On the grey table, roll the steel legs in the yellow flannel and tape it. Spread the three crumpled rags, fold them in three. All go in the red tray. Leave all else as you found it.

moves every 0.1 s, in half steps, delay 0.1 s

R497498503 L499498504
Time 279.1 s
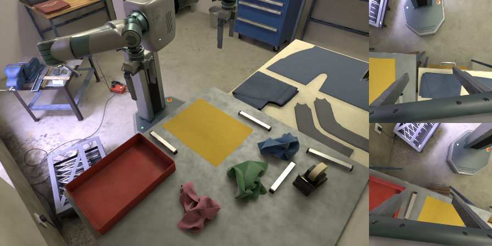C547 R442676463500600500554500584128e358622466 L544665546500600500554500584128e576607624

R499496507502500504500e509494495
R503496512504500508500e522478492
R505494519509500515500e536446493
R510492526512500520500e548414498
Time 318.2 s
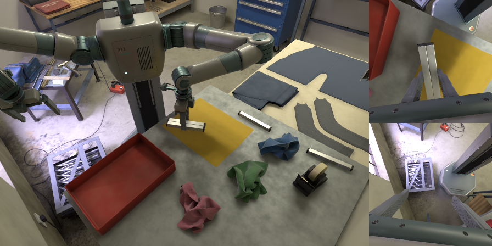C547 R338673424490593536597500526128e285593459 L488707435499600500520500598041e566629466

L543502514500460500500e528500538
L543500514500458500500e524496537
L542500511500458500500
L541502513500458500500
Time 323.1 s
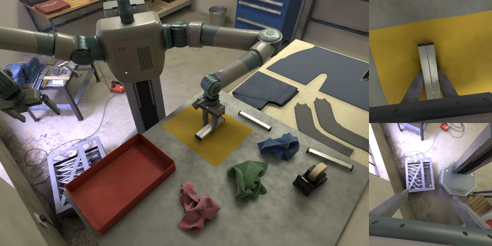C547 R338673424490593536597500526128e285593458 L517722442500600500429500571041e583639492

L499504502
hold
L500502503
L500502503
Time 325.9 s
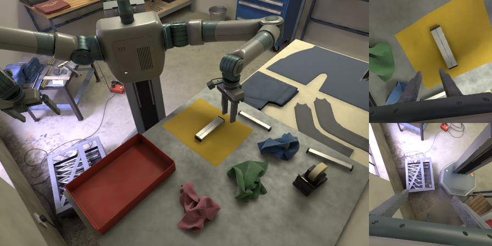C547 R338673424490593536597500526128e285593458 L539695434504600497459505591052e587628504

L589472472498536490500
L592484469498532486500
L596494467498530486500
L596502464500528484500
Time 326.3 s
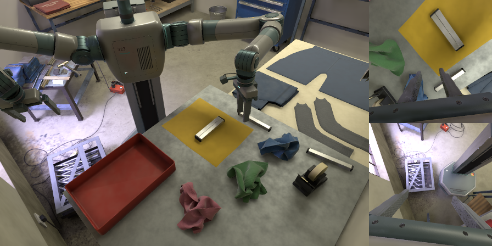C547 R338673424490593536597500526128e285593458 L553689429508600494479507597052e587628508

L597506465500528484500
L596506464500528484500e498500490
L596506464500530484500
L596506464500530484500
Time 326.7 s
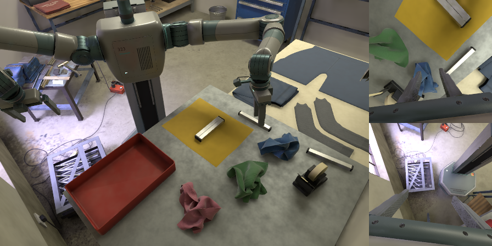C547 R338673424490593536597500526128e285593458 L571691421515598492498508600052e587629508

L596506464500528484500
L597506465500528484500
L598506464498528486500
L596506464498528486500
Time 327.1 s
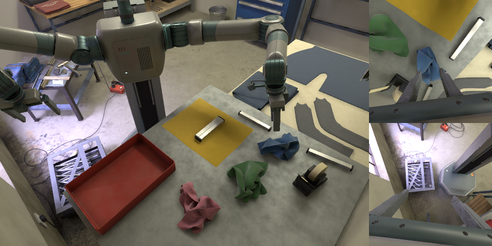C547 R338673424490593536597500526128e285593458 L587692415522597489515508599052e587630506

L596506464500528484500
L594504463500528484500
L595504461500530484500e493500477
L595504461498530483500
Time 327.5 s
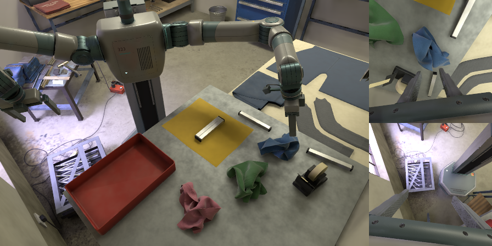C547 R338673424490593536597500526128e285593459 L601693409526595486530506595052e587631504

L597506462498528483500
L594506463498528486500
L587506465498526486500
L576502469499524489500
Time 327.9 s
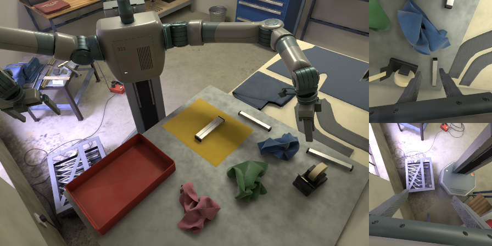C547 R338673424490593536597500526128e285593458 L617694402531593481546503589052e586631500

L560502476499518489500
L543500481499514492500
L526498490
hold
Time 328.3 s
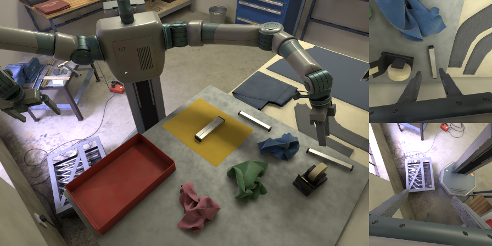C547 R338673424490593536597500526128e285593458 L629695397534591477556500583052e584633496

hold
hold
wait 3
L496498502
hold
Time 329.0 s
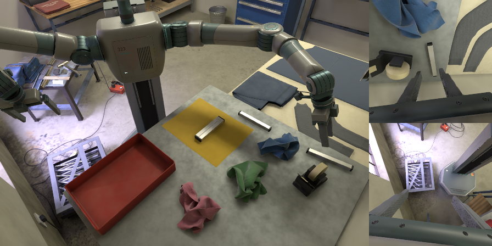C547 R338673424490593536597500526128e285593458 L630695397535591476557500582052e584633495

L496496502
hold
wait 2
L503508500
L510518500
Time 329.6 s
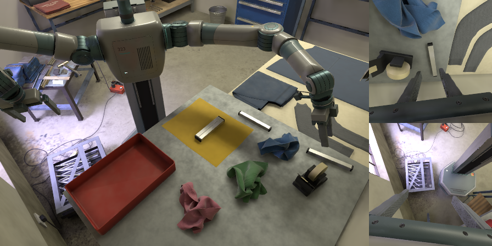C547 R338673424490593536597500526128e285593458 L630695397535591476557500582052e584633495

L517534498
L524544499498500499497
L527552498
L527556498498498499500
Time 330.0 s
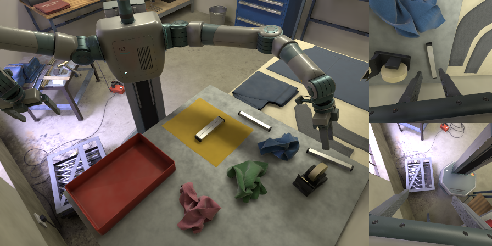C547 R338673424490593536597500526128e285593458 L633701396535591476557500582049e584635494

L525556497
L524556496
L521556496
L518556494
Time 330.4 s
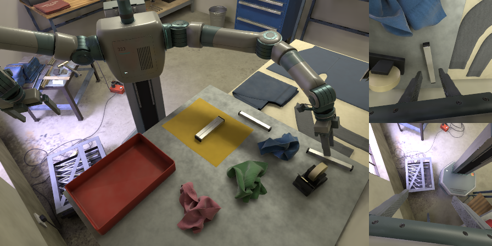C547 R338673424490593536597500526128e285593459 L638711395535591476557500582049e583640491

L516554493
L515548494
L509538495
L507526498
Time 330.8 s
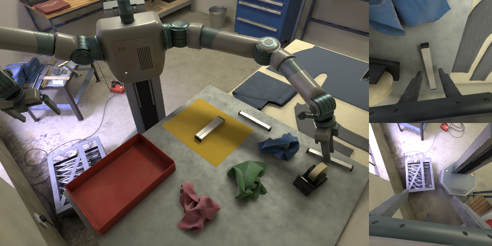C547 R338673424490593536597500526128e285593459 L641721394535591476557500582049e580646486

L503514500
L502504501
hold
hold
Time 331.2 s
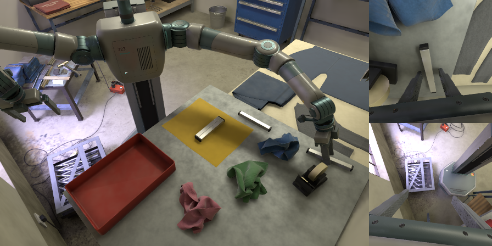C547 R338673424490593536597500526128e285593459 L641723393535590476557500583049e580647485

L499498502500500500460
L499498502500500500460
L499498502500500500462
hold
hold
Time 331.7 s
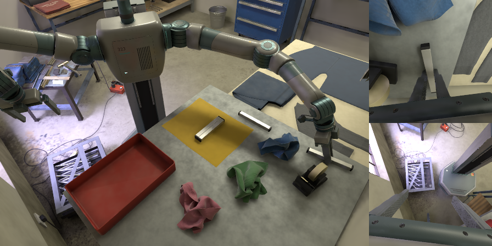C547 R338673424490593536597500526128e285593459 L641723393535590476557500582020e580647485

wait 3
L496480505
L495460506
L491430508
L488410511
L486396514
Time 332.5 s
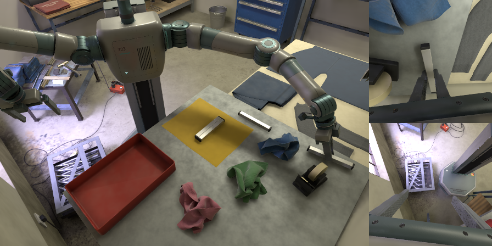C547 R338673424490593536597500526128e285593459 L641718394535590476557500582020e581645486

L485394516e507446516
L481404521
L473420530502502501500
L458446546502504501500
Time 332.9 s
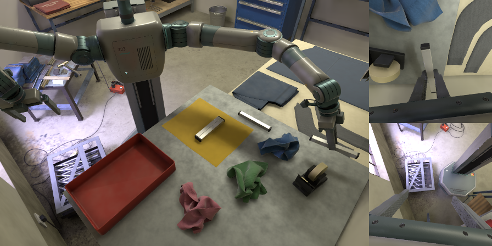C547 R338673424490593536597500526128e285593459 L639702396535590476557500582020e583636491

L444470563502506501500
L434486573500508500500
L427494578499508502500
L426498579499508502500
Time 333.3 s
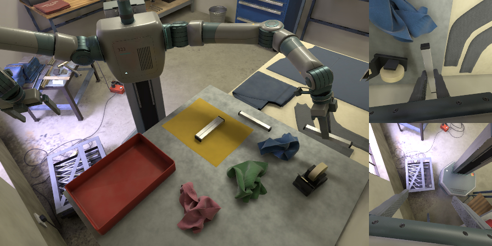C547 R338673424490593536597500526128e285593459 L631695405535590475559499581020e587633504

L426498579500508503500
L425498578500508503500
L426498579502508501500
L426498579502508501500
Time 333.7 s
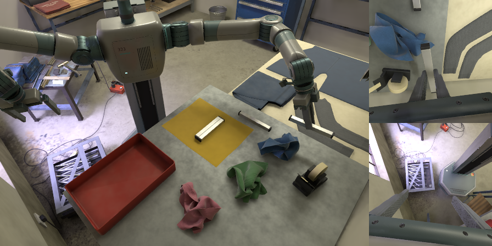C547 R338673424490593536597500526128e285593459 L619695417533590473563500578020e591635521

L426498579500510500500
L426498579
L426498579500508503500
L426500579502508501500
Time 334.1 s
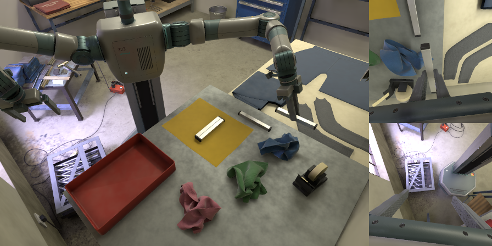C547 R338673424490593536597500526128e285593458 L606695432532590471566500575020e591639538

L427502578502508501500
L429508576502508501500
L432518571502506501500
L438536568
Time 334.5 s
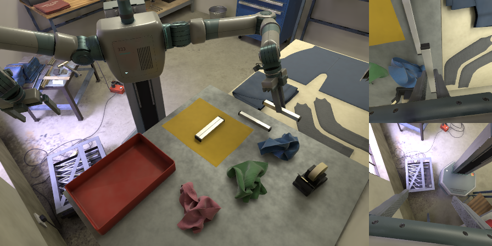C547 R338673424490593536597500526128e285593458 L596695443531590470569500572020e591641547

L443552562
L451558555499502502500
L457556547
L466546539
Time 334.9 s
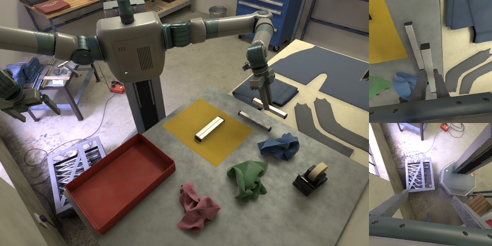C547 R338673424490593536597500526128e285593458 L586703454530591470571500571020e589644556

L473534530
L483518517
hold
L497500503
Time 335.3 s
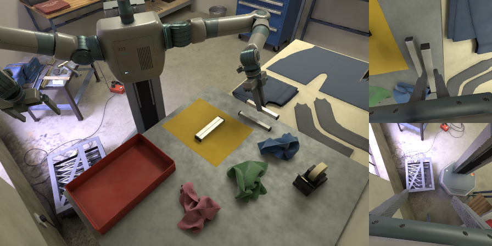C547 R338673424490593536597500526128e285593458 L581710460530591470571500570020e588646561

hold
hold
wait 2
L499504502
L499512502
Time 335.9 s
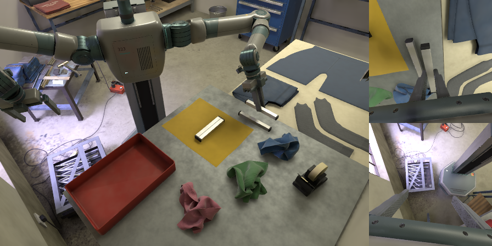C547 R338673424490593536597500526128e285593458 L581710460529591470571500570020e588646561

L499524502
L499532502501500498500
L497538500
L497540500
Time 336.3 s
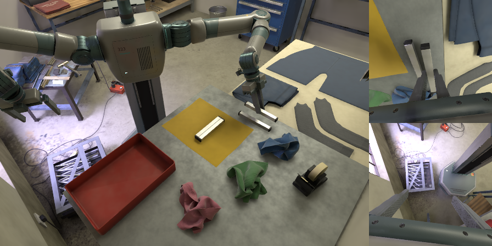C547 R338673424490593536597500526128e285593458 L581714460530591470571500571020e588646560

L497536500
L497532503
L497524503
L497518503
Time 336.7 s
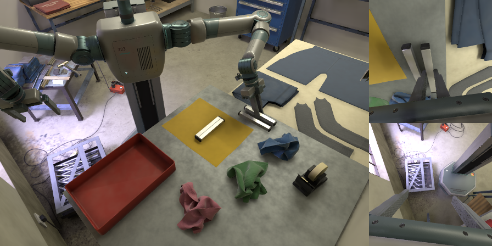C547 R338673424490593536597500526128e285593458 L581721459530591470571499570020e589646559

hold
hold
L499500502
hold
L499498502
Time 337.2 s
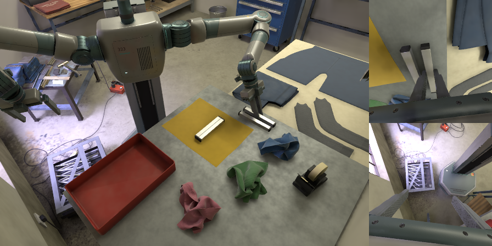C547 R338673424490593536597500526128e285593458 L581723459530591470571500571020e589646558

hold
L499498502500500500510
L499498502500500500507
hold
hold
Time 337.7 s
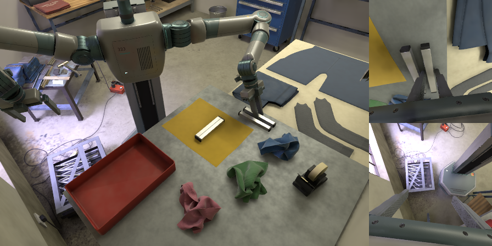C547 R338673424490593536597500526128e285593458 L581723459530591470571500571027e589646558

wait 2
L499492502
L499484502
L499472502
L500464503
L500458503
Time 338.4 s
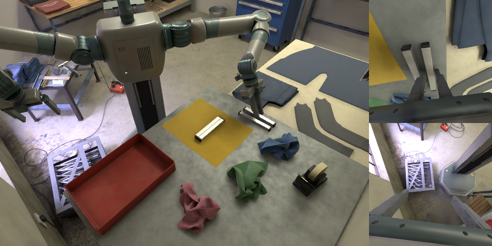C547 R338673424490593536597500526128e285593458 L581720459530591470571500570027e589646559

L499460502500500503511
L497470497508500509500
L494482495515500517522
L491490492522500523500
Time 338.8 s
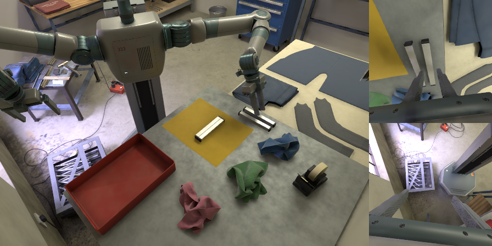C547 R338673424490593536597500526128e285593458 L581714459526593473571500570050e589645558

L488496493526500526511
L488496493526500526500
L488496493526500526509
L488496493524500524500
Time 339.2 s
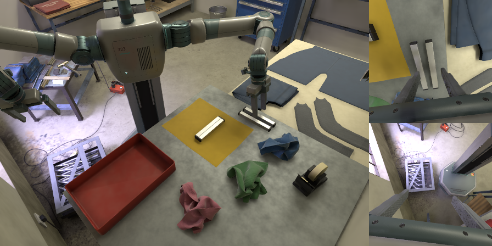C547 R338673424490593536597500526128e285593458 L579714458514598486571500570070e590644551

L489496494521500522504
L491496495516500518500
L494496498513500513500
L496496499
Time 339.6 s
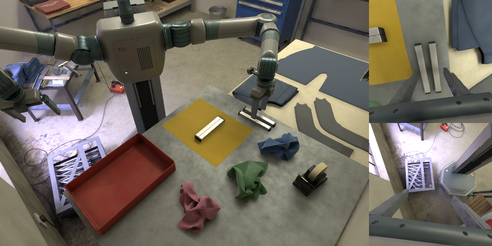C547 R338673424490593536597500526128e285593458 L578714457502600498571500570074e591643543

hold
hold
hold
L499506502
L499516502
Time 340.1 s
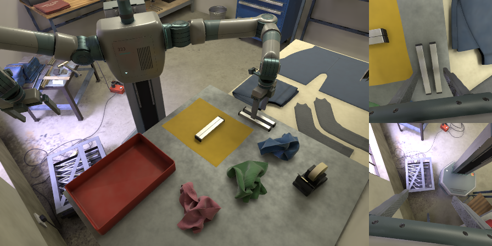C547 R338673424490593536597500526128e285593458 L577713456500600500571500570074e591642540

L499530502
L500538503
L500540503
L500536503
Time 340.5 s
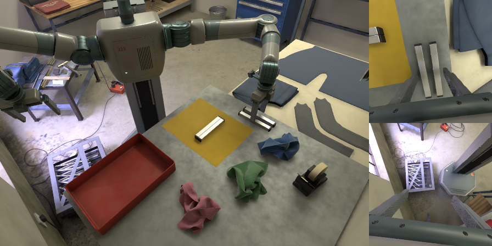C547 R338673424490593536597500526128e285593458 L577719457500600500571500570074e592643540

L499528502
L499522502
hold
hold
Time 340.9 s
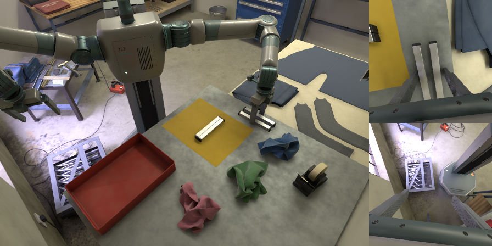C547 R338673424490593536597500526128e285593458 L577724457500600500571500570074e592644540

hold
hold
L499498502500500500487
hold
hold
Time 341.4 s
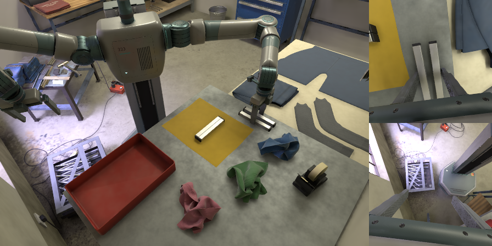C547 R338673424490593536597500526128e285593458 L577724457500600500571500570061e592644540

hold
L499498502500500500487
hold
hold
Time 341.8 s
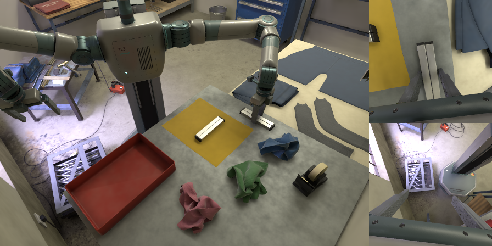C547 R338673424490593536597500526128e285593458 L577724457500600500571500570048e592644540

hold
L499498502500500500488
hold
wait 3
L499498502500500500505
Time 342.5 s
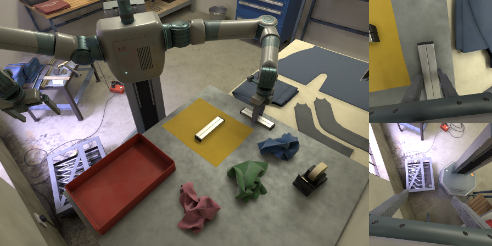C547 R338673424490593536597500526128e285593458 L577724457500600500571500570041e592644540

hold
hold
hold
hold
hold
hold
hold
hold
hold
hold
hold
hold
hold
hold
hold
hold
hold
hold
hold
hold
hold
hold
hold
hold
hold
hold
hold
hold
hold
hold
hold
hold
hold
hold
hold
hold
hold
hold
hold
hold
hold
hold
hold
hold
L499498502498500499490
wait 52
L500484500
L500468500
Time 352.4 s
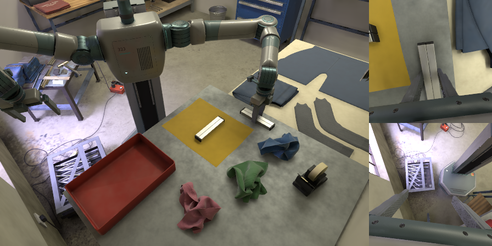C547 R338673424490593536597500526128e285593458 L577724457500600500571500570041e592644540

L500444500
L499428502
L493422499500498500500
L484426497500494500500
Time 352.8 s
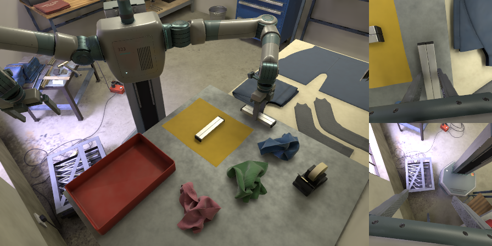C547 R338673424490593536597500526128e285593458 L578716456500600500571500571041e591643541

L466440491500484500500e499482482
L447454486500474500500e501480470
L433466482500466500500
L427476482500462500500
